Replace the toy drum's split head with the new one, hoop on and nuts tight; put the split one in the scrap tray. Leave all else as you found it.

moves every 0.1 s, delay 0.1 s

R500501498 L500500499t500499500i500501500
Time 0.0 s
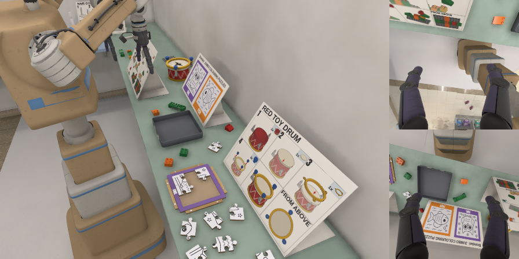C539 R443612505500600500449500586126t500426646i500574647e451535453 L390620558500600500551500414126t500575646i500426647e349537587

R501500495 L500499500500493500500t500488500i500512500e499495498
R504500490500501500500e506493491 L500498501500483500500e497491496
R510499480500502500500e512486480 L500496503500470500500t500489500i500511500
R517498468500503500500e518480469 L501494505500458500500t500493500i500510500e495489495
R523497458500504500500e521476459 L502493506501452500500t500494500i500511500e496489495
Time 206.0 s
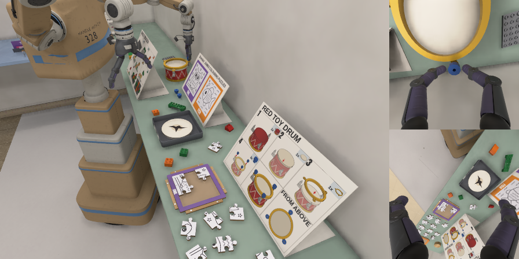C539 R440604458500600500558500582126t500406632i500594634e398523425 L486661640500600500466500594032t500524646i500476646e438571648

L498501500500441500500
L499500500500440500500e500499499
L498501500500439500500e501498499
L499501499500441499500
L499502500500440500500e499500499
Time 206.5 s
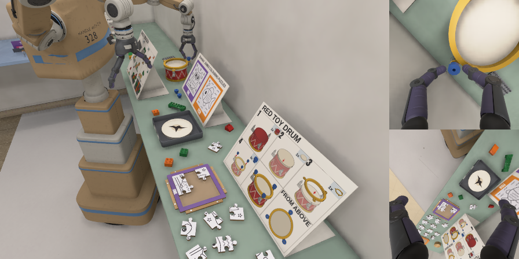C539 R440604458500600500558500582126t500406632i500594634e398523425 L486661640500600500401500515032t500525646i500476646e438571648

L499502500500443500500
L499500500500463500500
hold
hold
L499501499
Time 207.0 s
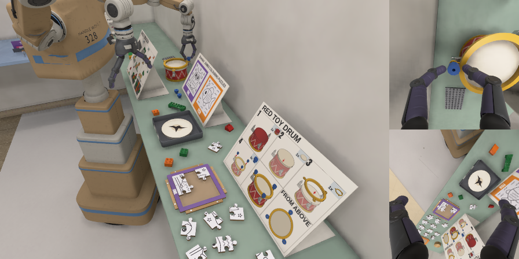C539 R440604458500600500558500582126t500406632i500594634e398523425 L486661640500600500418500443032t500525646i500476646e438572648

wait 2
L499501500t500496500i500504500
L499502501
Lt500496500
Lt500496500i500504500
L499500500500501500500t500496500i500504500
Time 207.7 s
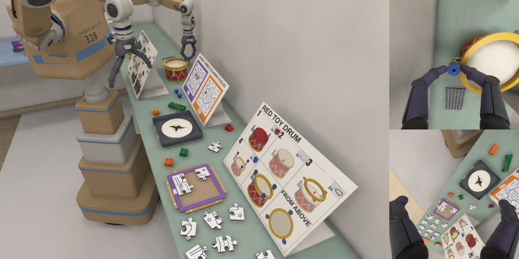C539 R440604458500600500558500582126t500406632i500594634e398523425 L486662640500600500418500443025t500521646i500479646e438573648

L499500500500505500500t500501500i500499500
L499500499500525500500t500496499i500507498
L499501499500546499500t500491496i500514495
L499501500500558499500t500487495i500519493e501489500
L499500500500559500500
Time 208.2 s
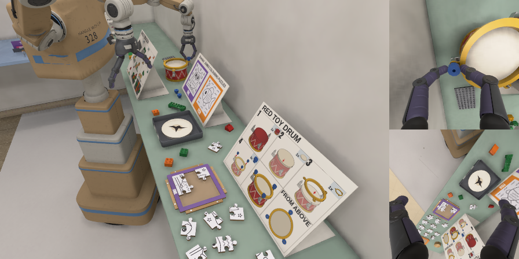C539 R440604458500600500558500582126t500406632i500594634e398523425 L486662640500600500401500484020t500518645i500482646e438570648

L499500500500560500500t500488496i500518493
L499500500500559500500
L499500500500560500500
L499500500500559500500
L499500500500559500500e501498498
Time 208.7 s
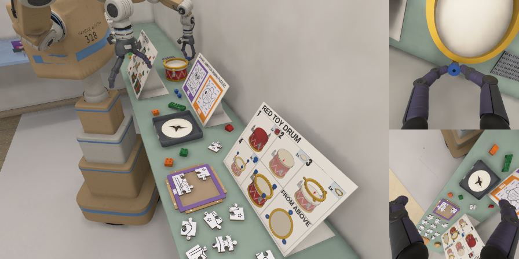C539 R440604458500600500558500582126t500406632i500594634e398523425 L486662640500600500432500573019t500518646i500482646e438567647

L499500500500559500500
L499500500500560500500e501501499
L499500500500560499500
L499500500500560499500e499501501
L499500500501560500500
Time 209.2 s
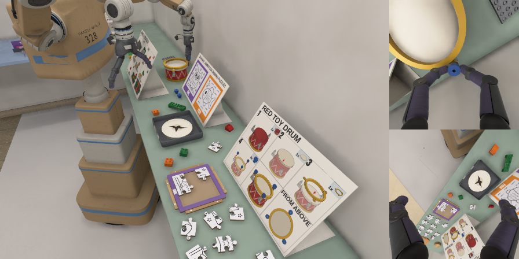C539 R440604458500600500558500582126t500406632i500594634e398523425 L486662640500600499542500591019t500518646i500482646e438566647

L499501500501560500500e501499497
L499500499500560500500e500501499
L498500500500559500500
L498500500500556500500e501499500
L499500499500537500500
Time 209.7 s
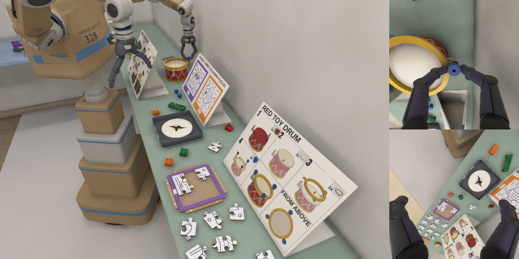C539 R440604458500600500558500582126t500406632i500594634e398523425 L486662640500600500598500517019t500518646i500482646e439566647

hold
L499500500500503500500
hold
hold
L499500500500499499500t500491496i500513495
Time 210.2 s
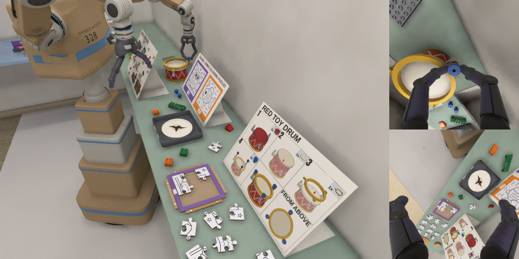C539 R440604458500600500558500582126t500406632i500594634e398523425 L486662640500600500599500484019t500518646i500482646e439566647

Lt500497499i500505499
L499500500500499500500t500501500i500499500
L499499499500495500500t500503500i500497500
L499499499500475500500t500504500i500496500
L499498500500454500500
